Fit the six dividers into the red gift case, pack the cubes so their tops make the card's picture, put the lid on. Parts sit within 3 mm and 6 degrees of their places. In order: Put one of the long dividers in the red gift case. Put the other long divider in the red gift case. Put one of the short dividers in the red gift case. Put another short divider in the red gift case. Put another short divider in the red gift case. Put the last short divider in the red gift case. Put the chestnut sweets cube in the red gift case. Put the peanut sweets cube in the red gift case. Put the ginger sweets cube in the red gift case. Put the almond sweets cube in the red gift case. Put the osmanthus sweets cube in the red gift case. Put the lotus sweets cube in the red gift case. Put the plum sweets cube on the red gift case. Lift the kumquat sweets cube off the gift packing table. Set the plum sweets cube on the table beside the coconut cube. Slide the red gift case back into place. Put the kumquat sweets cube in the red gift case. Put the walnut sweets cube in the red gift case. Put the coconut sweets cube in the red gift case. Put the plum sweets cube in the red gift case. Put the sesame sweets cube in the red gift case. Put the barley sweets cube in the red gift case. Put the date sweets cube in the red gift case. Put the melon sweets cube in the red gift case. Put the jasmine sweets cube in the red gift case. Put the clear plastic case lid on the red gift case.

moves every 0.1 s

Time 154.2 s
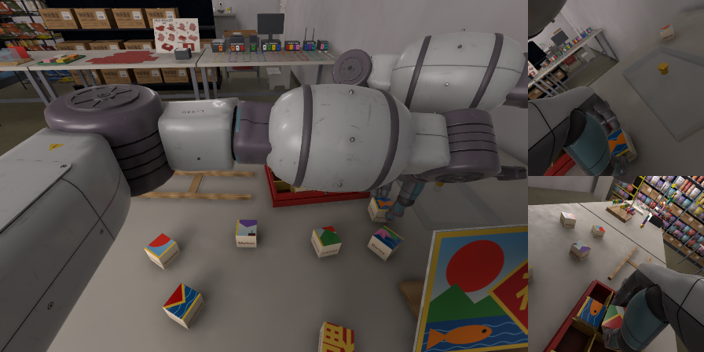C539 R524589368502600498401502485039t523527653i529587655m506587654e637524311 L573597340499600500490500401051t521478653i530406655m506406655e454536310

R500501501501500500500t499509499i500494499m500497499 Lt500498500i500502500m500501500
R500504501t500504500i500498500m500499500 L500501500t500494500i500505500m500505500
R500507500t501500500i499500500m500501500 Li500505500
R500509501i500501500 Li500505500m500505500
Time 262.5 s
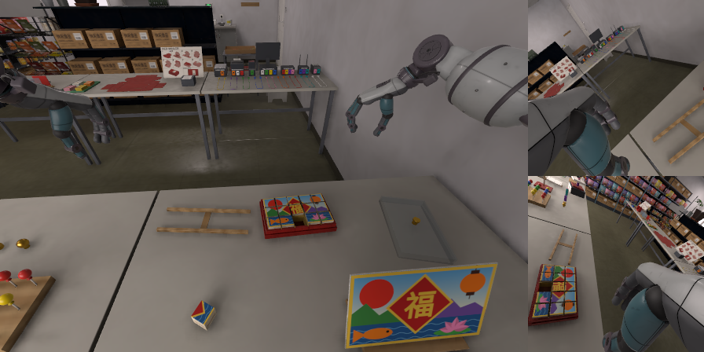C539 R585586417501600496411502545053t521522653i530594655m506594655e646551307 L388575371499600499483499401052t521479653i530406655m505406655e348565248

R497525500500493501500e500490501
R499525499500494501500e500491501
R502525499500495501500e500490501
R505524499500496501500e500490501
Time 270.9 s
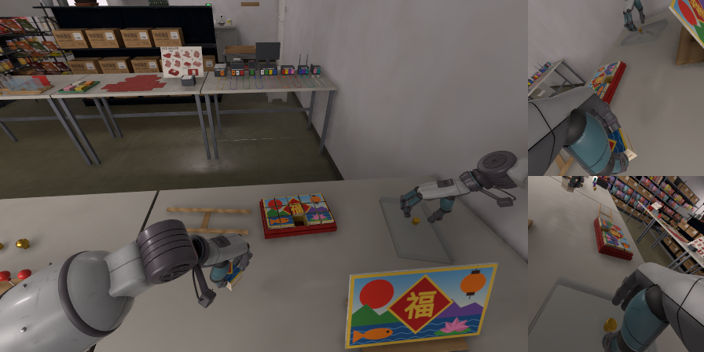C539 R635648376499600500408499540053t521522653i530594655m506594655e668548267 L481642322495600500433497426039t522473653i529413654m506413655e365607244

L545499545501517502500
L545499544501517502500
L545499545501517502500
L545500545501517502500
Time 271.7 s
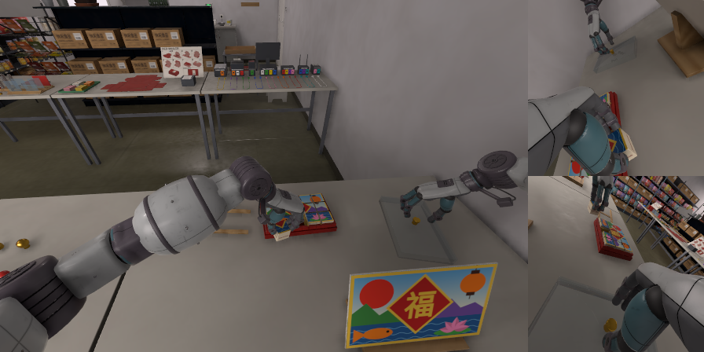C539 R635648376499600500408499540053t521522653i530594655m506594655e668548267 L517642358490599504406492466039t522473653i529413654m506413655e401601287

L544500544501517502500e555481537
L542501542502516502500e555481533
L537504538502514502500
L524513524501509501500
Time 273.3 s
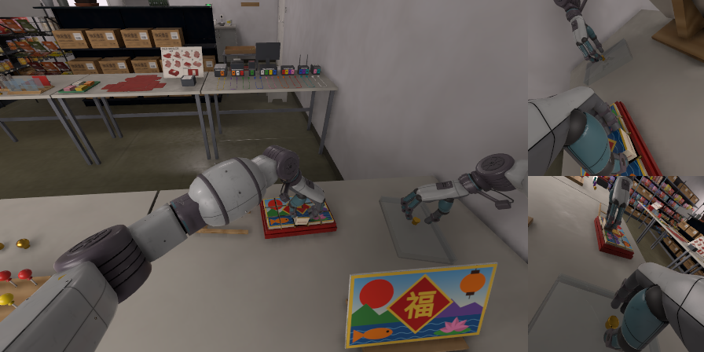C539 R636650376499600500408499540039t521528653i530586655m506588655e667548269 L534649376489599509401490488039t521473653i530413655m506413655e428596300

R500505499t500501500i500499500m500498500 L502503499
R500505499i500498500m500499500 L503501498
R500505500t500504500i500496500m500499500 L501502499
R500505501t500501500i500501500m500499500 L499505500499500498500
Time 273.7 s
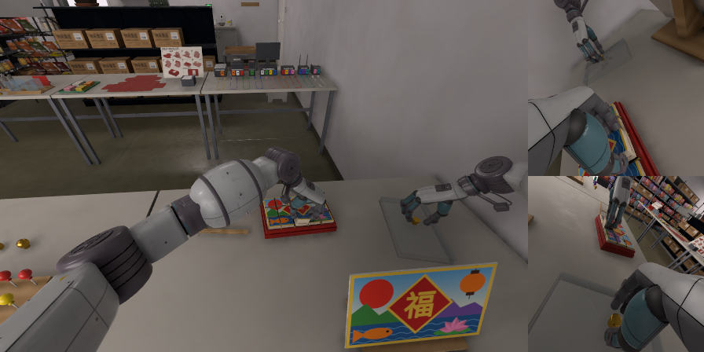C539 R636652376499600500408499540033t521531653i530583654m506586654e667548270 L535650375489599509401490488039t521473653i530413655m506413655e428597300

R499505501t500501500i500502500 L497506502497500496500t501489498
R500505500 L496505504495499494500
R500504500 L496504504495499493500
R500505500 L496505503495500493500
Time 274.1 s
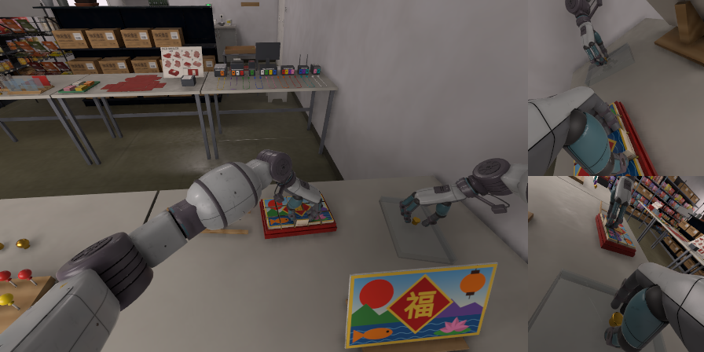C539 R636654376499600500408499540034t521531653i530585655m506585654e666548271 L534652376497600503401497488039t521473653i530413655m506413655e428600298

L497504502496500495500
hold
hold
R501500499
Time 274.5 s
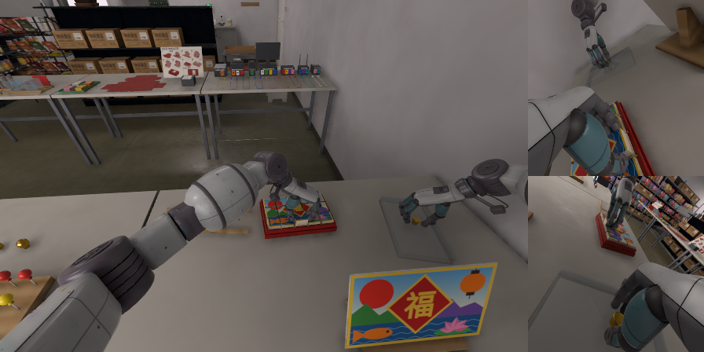C539 R636655376499600500408499540034t521531653i530585655m506585654e666548271 L533653377500600500401500488039t521473653i530413655m506413655e428601298

hold
hold
Lt501490499i500506499
L500499500t501496499i500503499m500502499
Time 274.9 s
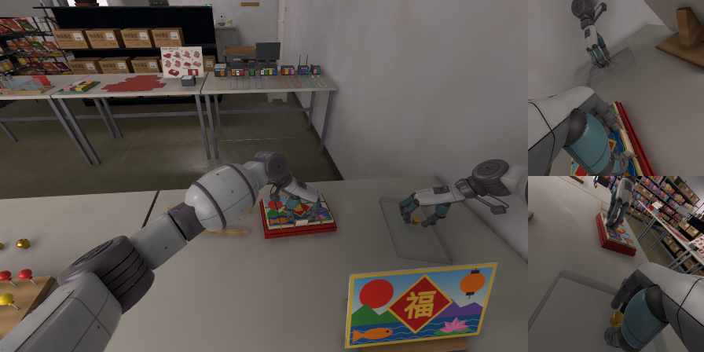C539 R636655376499600500408499540034t521531653i530585655m506585654e666548271 L533653377500600500401500488040t521473653i530413655m506413655e428601298

Lt500500499i500499500m500499500
Lt500501500
Li500499500m500499500
Lt500501500i500499500m500499500
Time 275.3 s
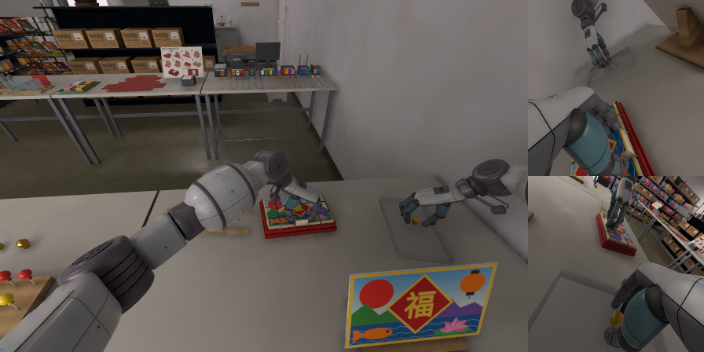C539 R636655376499600500408499540034t521531653i530585655m506585654e666548271 L533653377500600500401500488043t521475653i530412655m506411655e428601298

Lt500501500i500498500m500498500
L500499500t500505500i500494500m500494500
L500491500t500503500
L500483500
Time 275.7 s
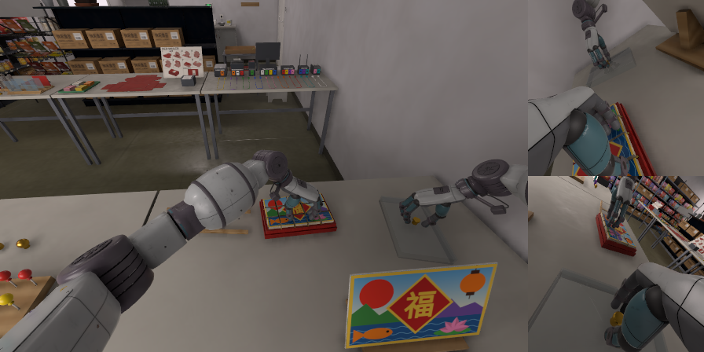C539 R636655376499600500408499540034t521531653i530585655m506585654e666548271 L533650377500600500401500488052t521478653i530406655m506406655e428601298

L500474500i500499500m500499500e495487506
L499474499e494486506
L492485497500498500500
L483500494500495500500
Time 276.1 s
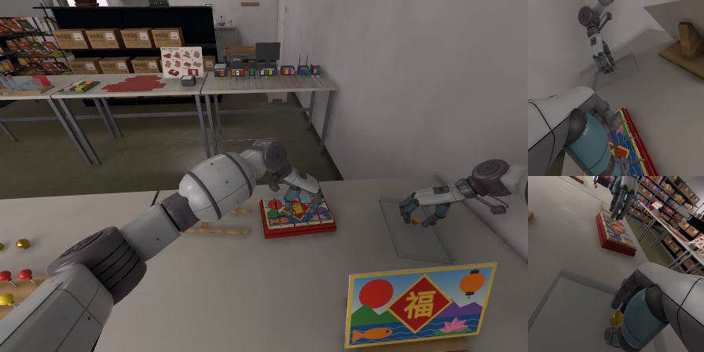C539 R636655376499600500408499540034t521531653i530585655m506585654e666548271 L532642376500600500401500487052t521478653i530406655m506405655e425597299

L465504488500491500500
L450499483500487500500
L440495479499484500500
L439495478499483500500e440504466
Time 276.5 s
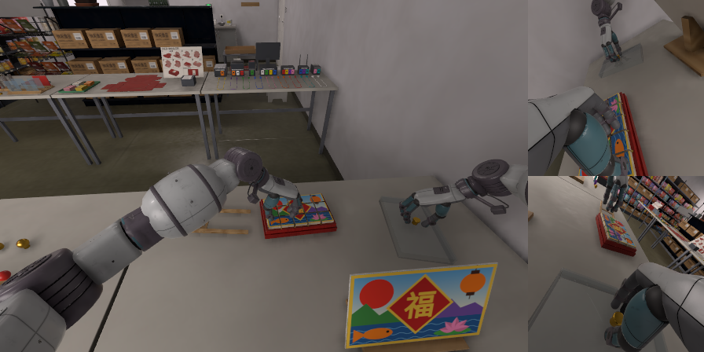C539 R636655376499600500408499540034t522531653i530585655m506585654e666548271 L512642369500600500405500467052t521478653i530406655m506405655e407600290

L439493479499483500500e442500464
L439494479499483500500e445500462
L439495479499483500500e449500459
L439495479500483500500e452498458
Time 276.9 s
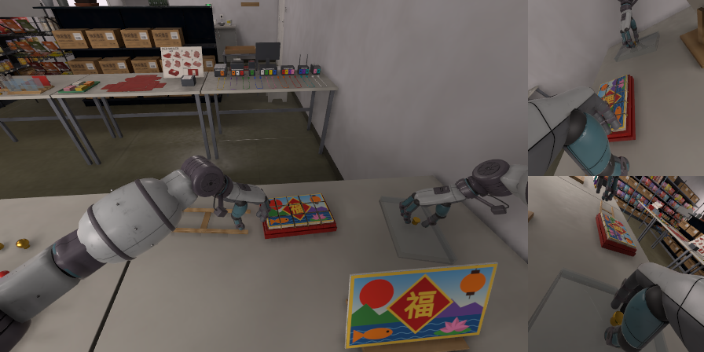C539 R636655376499600500408499540034t521531653i530585655m506585654e666548271 L487640360500600500416500445052t521478653i530406655m506405655e384601275

L439493479500483500500
L439495478499484500500
L439495479499484500500
L439495479499483501500
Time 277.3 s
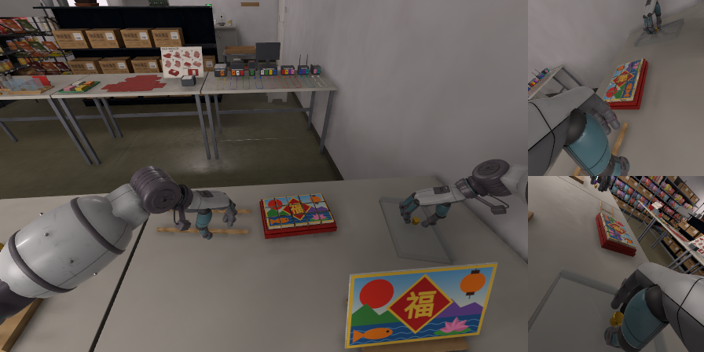C539 R636655376499600500408499540034t521531653i530585655m506585654e666548271 L462638352500600500431500427052t521478653i530406655m506405655e366599256

L439494479499483501500
L439494479499483501500e467485453
L439494479500483500500e469482452
L439495479500483500500
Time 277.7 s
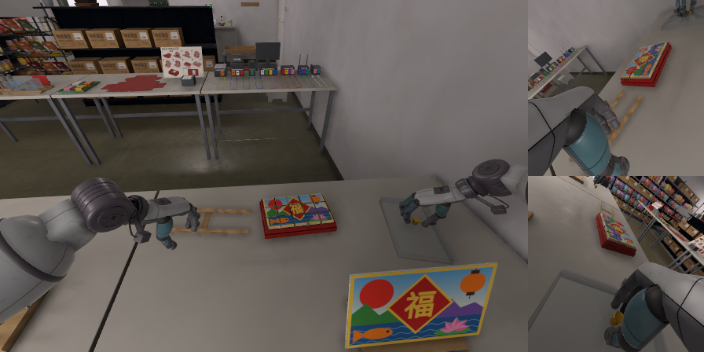C539 R636655376499600500408499540034t521531653i530585655m506585654e666548271 L437635343500600500451500413052t521478653i530406655m506405655e353594236

L439495479500483500500
L439494479499483501500
L441494479499484501500
L445495481500485501500
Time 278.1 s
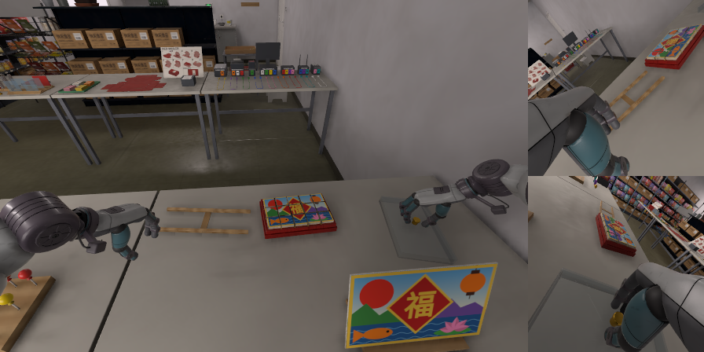C539 R636655376499600500408499540034t521531653i530585655m506585654e666548271 L413633335500600499472499404052t521478653i530406655m506405655e344587217

L456497485500488500500e488480467
L470497490499492500500
L485498495499496500500
hold
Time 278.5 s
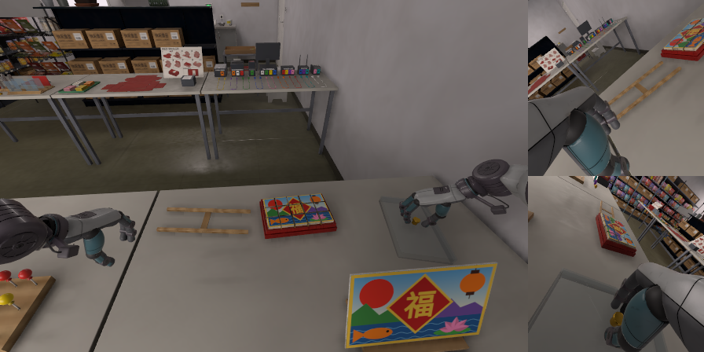C539 R636655376499600500408499540034t521531653i530585655m506585654e666548271 L402632331500600499482499402052t521478653i530406655m506405655e340580207

hold
hold
hold
Rt500503500i500497500m500497500
Rt500505500i500495500m500495500
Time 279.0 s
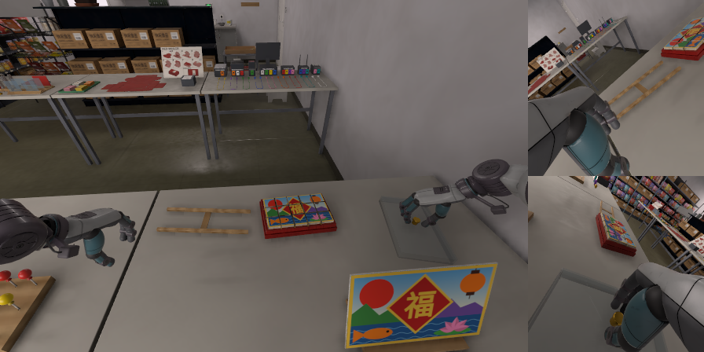C539 R636655376499600500408499540031t522532653i530584655m506584654e666548271 L402632331500600499482499402052t521478653i530406655m506405655e340580207

Ri500495500m500495500
Rt500504500i500495500m500495500
Rt500503500i500495500m500495500
Rt500504500i500495500m500495500
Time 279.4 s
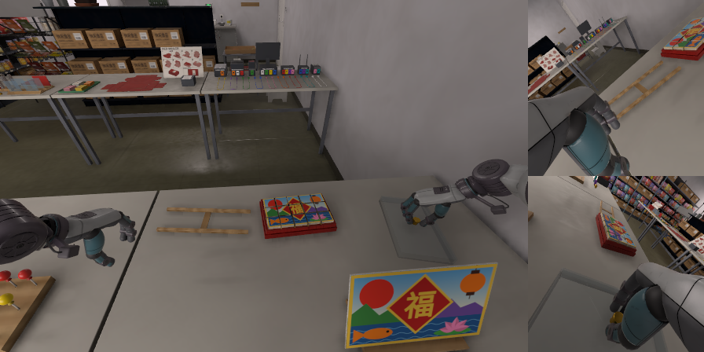C539 R636655376499600500408499540020t522537653i530577655m506577654e666548271 L402632331500600499482499402052t521478653i530406655m506405655e340580207

Rt500504500i500495500m500495500
Rt500499500i500495500m500495500
Ri500494500m500500499
Rt500507498i500496498m500498498
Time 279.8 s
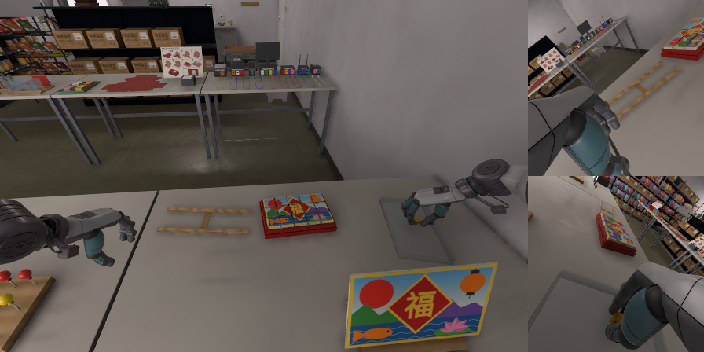C539 R636655376499600500408499540016t522537653i530573655m506574655e666548271 L402632331500600499482499402052t521478653i530406655m506405655e340580207

Rt502522494i500490496m500495498
Rt502527491i500487494m501492497
R500493500t502524492
R500482500i499486494m501491496
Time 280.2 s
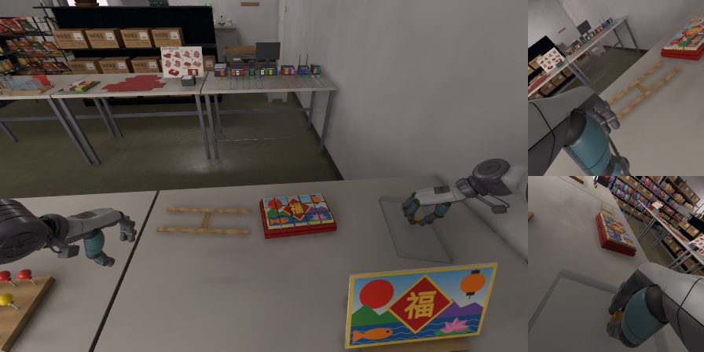C539 R636654376499600500408499540010t522542652i531571654m506574654e666548271 L402632331500600499482499402052t521478653i530406655m506405655e340580206

R496468501500501500500i499486495
R490457502500503500500t503524492i499486495
R478460503500507500500t503527490i499484494m500490496
R464473505500513500500t504530488i499481492m500489495
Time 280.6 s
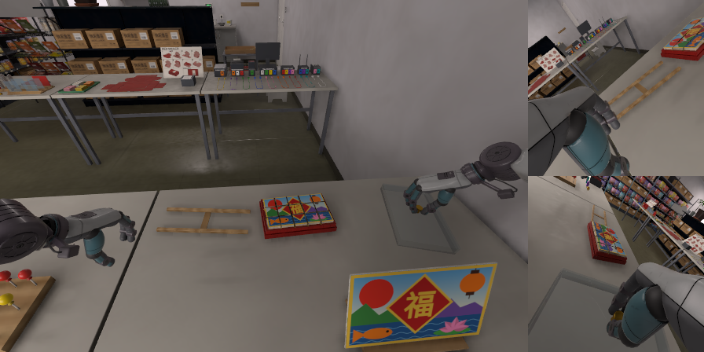C539 R630639377499600500411499546009t522542653i530571654m506573654e668548264 L402632331500600499482499402052t521478653i530406655m506405655e340580207

R452488506500516500500t504531487i499480491m501488495
R447496507501517500500t504532487m501488495
R447499507501518500500i498481492
R447499507501518501500
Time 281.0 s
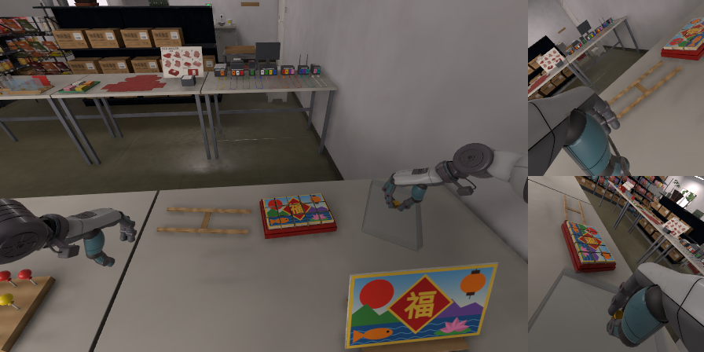C539 R610638379500600500425501567008t522544652i531570653m505573654e669547264 L402632331500600499482499402052t521478653i530406655m506405655e340580206

R448499507501518501500
R449500506500517500500
R449500506500517500500
R449500507501517500500
